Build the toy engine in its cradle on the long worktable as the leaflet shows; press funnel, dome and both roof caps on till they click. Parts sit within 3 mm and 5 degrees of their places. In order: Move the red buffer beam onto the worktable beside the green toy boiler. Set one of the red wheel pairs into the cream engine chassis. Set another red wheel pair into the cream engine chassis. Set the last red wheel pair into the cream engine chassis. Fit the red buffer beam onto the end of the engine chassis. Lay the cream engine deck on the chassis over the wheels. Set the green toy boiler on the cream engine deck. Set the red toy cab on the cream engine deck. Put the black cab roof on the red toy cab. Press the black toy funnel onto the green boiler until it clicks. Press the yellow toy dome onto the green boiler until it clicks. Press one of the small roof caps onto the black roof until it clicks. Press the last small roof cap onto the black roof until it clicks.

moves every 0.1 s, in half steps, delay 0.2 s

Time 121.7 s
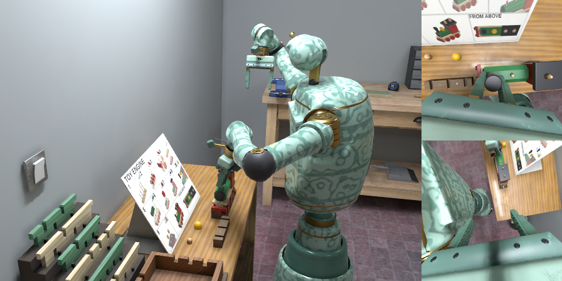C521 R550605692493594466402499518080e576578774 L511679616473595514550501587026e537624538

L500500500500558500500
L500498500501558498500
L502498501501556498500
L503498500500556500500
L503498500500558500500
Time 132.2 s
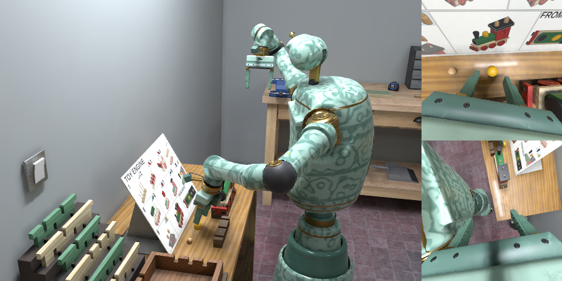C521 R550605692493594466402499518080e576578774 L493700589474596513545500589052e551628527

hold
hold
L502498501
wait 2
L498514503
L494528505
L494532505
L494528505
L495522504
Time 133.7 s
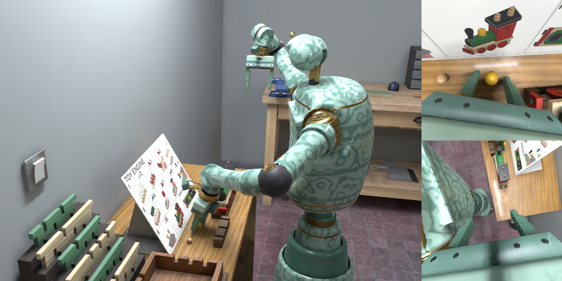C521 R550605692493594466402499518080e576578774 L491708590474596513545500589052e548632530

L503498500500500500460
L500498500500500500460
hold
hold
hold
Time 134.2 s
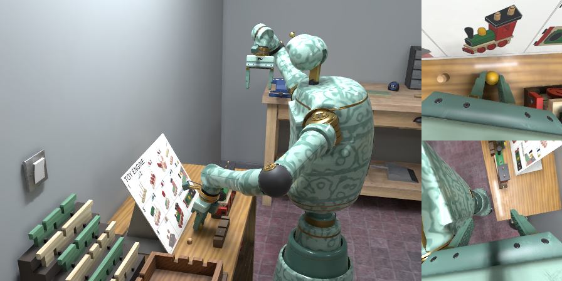C521 R550605692493594466402499518080e576578774 L491708590474596513545500589027e548632530

L502476501
L502450501e500472493
L501426498
L503410500
L507406508500506500500
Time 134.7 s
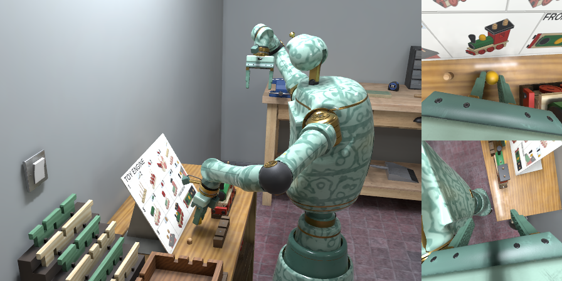C521 R550605692493594466402499518080e576578774 L491701590474596513545500589027e548629529

L513406520498512499500
L524414538498518499500
L533426555500522500500
L539438564500524500500
L543446572501526498500
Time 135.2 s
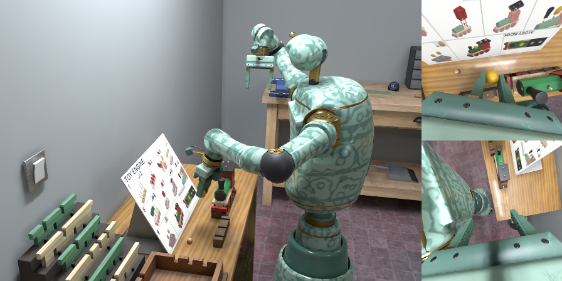C521 R550605692493594466402499518080e576578774 L495676597475596516554500584027e548620527

L547456578501528498500
L550468580500530500500e460478537
L550486580500530500500
L548506576501528498500
L533532555501524498500
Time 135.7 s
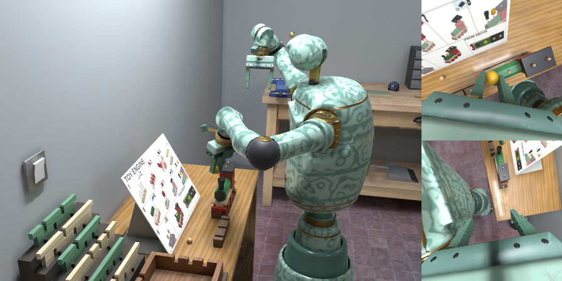C521 R550605692493594466402499518080e576578774 L507664617480596521574501567027e540614535

L520550533500516500500
L509550514500508500500
L503538502
L501522498
L500506500
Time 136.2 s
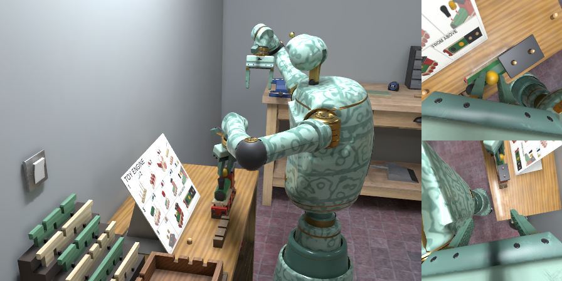C521 R550605692493594466402499518080e576578774 L514674628484596524584500555027e532618543

hold
hold
L500506500502500501500
L500512500
L501514498500500503500
L501514498
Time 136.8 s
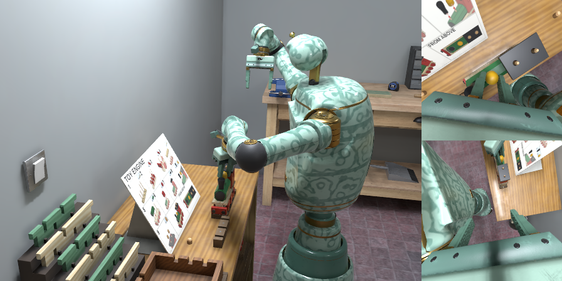C521 R550605692493594466402499518080e576578774 L514677628484596524584500555027e532620543

L501516498
L500518500
L500518500
L502518501
L500518500
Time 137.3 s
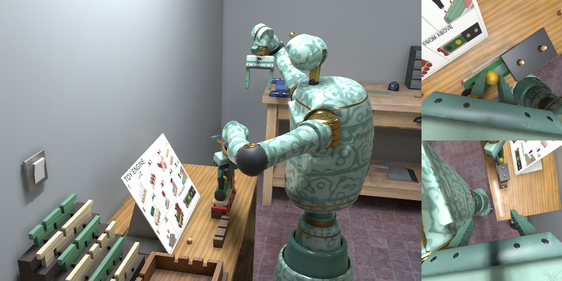C521 R550605692493594466402499518080e576578774 L514681628483595525584501555027e533622543

hold
hold
hold
L501506498
L501502498
L500496500
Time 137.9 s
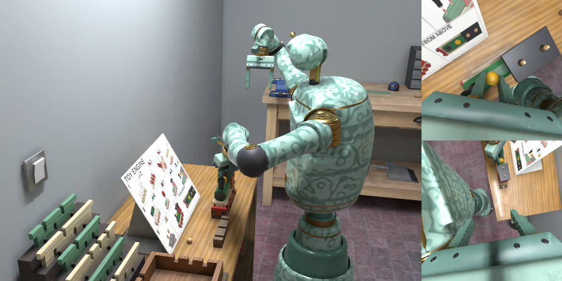C521 R550605692493594466402499518080e576578774 L513682628482595525584502555027e533623543

L500492500
hold
hold
L503494500
hold
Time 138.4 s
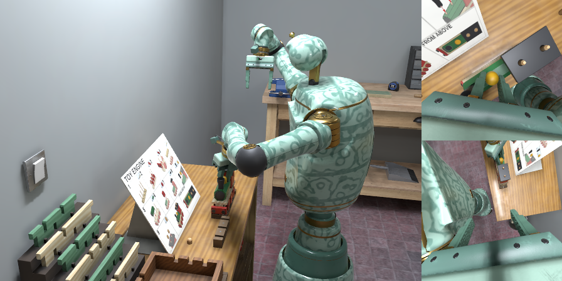C521 R550605692493594466402499518080e576578774 L513682628483595524584501555027e532623543

hold
hold
L501500498
L500504500500500500514
hold
L503500500
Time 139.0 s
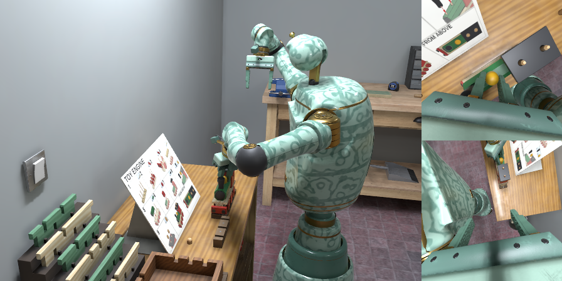C521 R550605692493594466402499518080e576578774 L513682628483595524584501555027e532623543

hold
L501496498
L500474497500498500500
L499448492500492500500
L494432471500480500500
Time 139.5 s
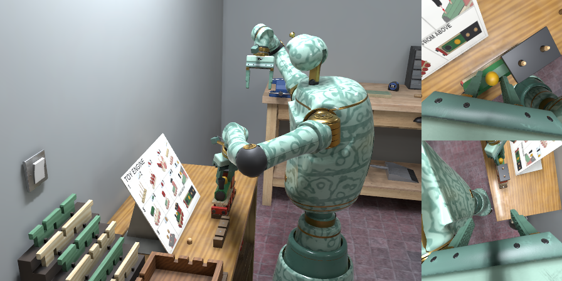C521 R550605692493594466402499518080e576578774 L514682628483595524584501555041e532623543

L487430448500470500500
L480448430501464498500
L477468420501462498500
L475486416500462500500
L474498415498462499500
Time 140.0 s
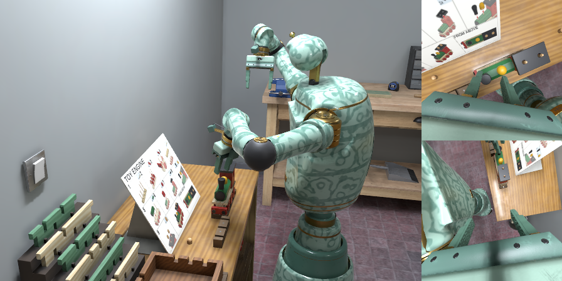C521 R550605692493594466402499518080e576578774 L511666618478595521570500571041e539615536

L474508415498462499500
L472514414500462500500e550500467
L472524414500462500500
L471532413500462500500
L468544416500462500500
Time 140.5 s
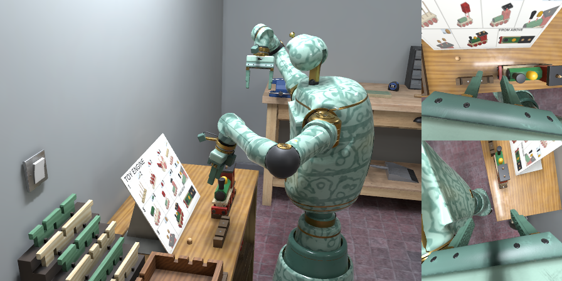C521 R550605692493594466402499518080e576578774 L503666594473595513540499592041e553615524

L467554420499462502500
L465568431497464500500
L463580442500468500500
L465590464500478500500
L469590484499488502500
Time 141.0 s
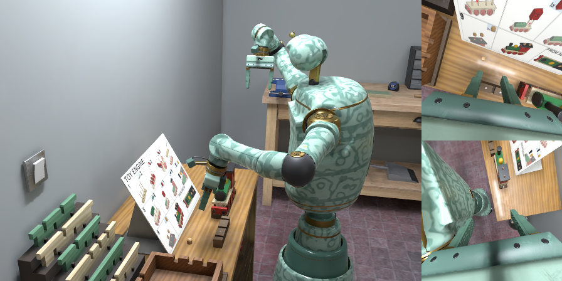C521 R550605692493594466402499518080e576578774 L494680572471596502505500600041e561619520

L478572499
L486550502
L493526502
hold
hold
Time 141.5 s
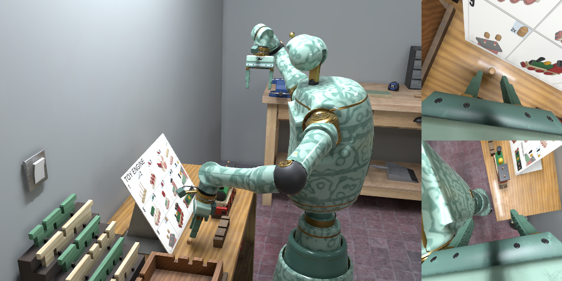C521 R550605692493594466402499518080e576578774 L487700566470596498494500600041e557627523

hold
L494516501501500498500e491500506
L489532502
L489530502
L496522499
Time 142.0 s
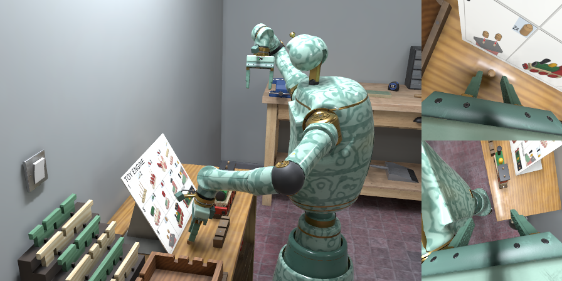C521 R550605692493594466402499518080e576578774 L486704566471596499494500600041e555627524

hold
L502502501
L502500501500500500460
L500500500
hold
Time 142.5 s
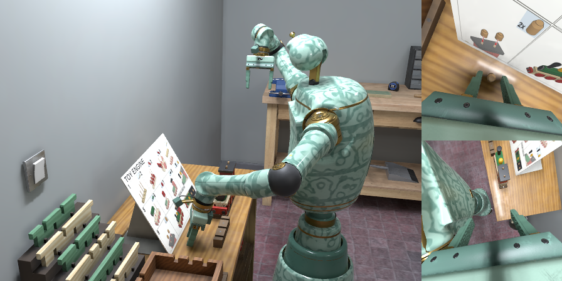C521 R550605692493594466402499518080e576578774 L485708566471596499494500600038e554629525

hold
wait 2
L502472504500502500500
L504444508500504500500
L510422523500510500500
L517412538500514500500
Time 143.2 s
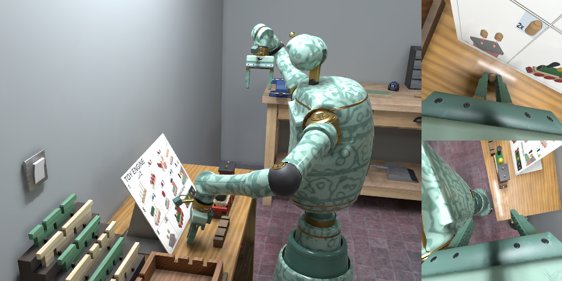C521 R550605692493594466402499518080e576578774 L485706567471596499495500600017e554628525

L523412555498518499500
L528418566498520499500
L531426576500522500500
L534434581501524498500e474474515
L536440585501524498500e465472524
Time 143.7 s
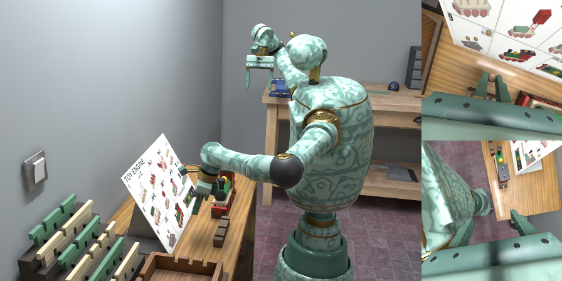C521 R550605692493594466402499518080e576578774 L490683578471596502508500600017e554621524

L538446589500524500500e458474529
L540452593500524500500
L539458594500524500500
L539462594501526498500
L542468597501526498500
